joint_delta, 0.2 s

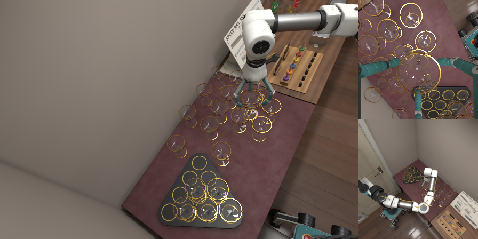R joints 88 67 -78 94 -91 99 97, 501 -367 322, 0 -1 -100, -34 94 0, 82, tips 0 -46 199, 41 24 199, -42 24 199. Torso joints 414. Base. Camera 412 174 1069, 37 -41 -83, -90 -40 -20

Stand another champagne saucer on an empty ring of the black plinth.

R498416502484494500566485t500515498i480489496m522488496 B500500500
